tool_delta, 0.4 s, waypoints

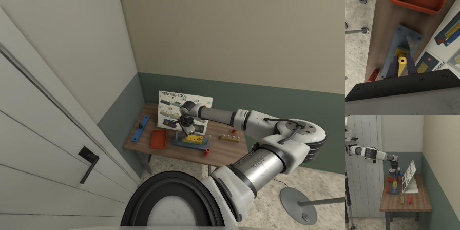R 75 624 388, 0 100 0, -42 0 91, 20. Base. Head 0 49. Camera 712, 0 75 66, 100 0 0

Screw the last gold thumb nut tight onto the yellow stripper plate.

R499500500500500602494 B500500500
